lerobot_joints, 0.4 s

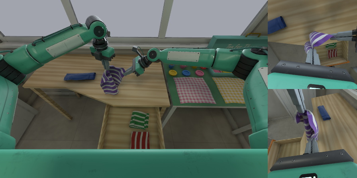R joints 87 29 -102 92 124 -33 -50, 612 51 932, 1 79 -62, 100 -1 1, 2. L joints 83 35 -75 99 86 -102 37, 595 151 995, 0 0 -100, -43 -90 0, 3. Torso joints 610. Base. Head 0 52. Camera 131 0 1394, 61 0 -79, 0 -100 0
{"right_j1.pos": 87.5, "right_j2.pos": 29.0, "right_j3.pos": -102.3, "right_j4.pos": 92.3, "right_j5.pos": 124.4, "right_j6.pos": -33.3, "right_j7.pos": -49.6, "right_grip.pos": 2, "left_j1.pos": 82.6, "left_j2.pos": 35.2, "left_j3.pos": -74.6, "left_j4.pos": 99.1, "left_j5.pos": 85.6, "left_j6.pos": -101.6, "left_j7.pos": 37.4, "left_grip.pos": 2, "t1.pos": 610.2, "forward.pos": 0.0, "left.pos": 0.0, "turn_left.pos": 0.0, "pan.pos": -0.1, "tilt.pos": 52.0}

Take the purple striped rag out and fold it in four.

{"right_j1.pos": 95.6, "right_j2.pos": 27.9, "right_j3.pos": -106.5, "right_j4.pos": 93.9, "right_j5.pos": 121.3, "right_j6.pos": -38.1, "right_j7.pos": -41.1, "right_grip.pos": 0, "left_j1.pos": 82.0, "left_j2.pos": 35.9, "left_j3.pos": -74.6, "left_j4.pos": 100.1, "left_j5.pos": 84.9, "left_j6.pos": -100.5, "left_j7.pos": 22.6, "left_grip.pos": 1, "t1.pos": 610.2, "forward.pos": 0.0, "left.pos": 0.0, "turn_left.pos": 0.0, "pan.pos": -0.1, "tilt.pos": 52.0}
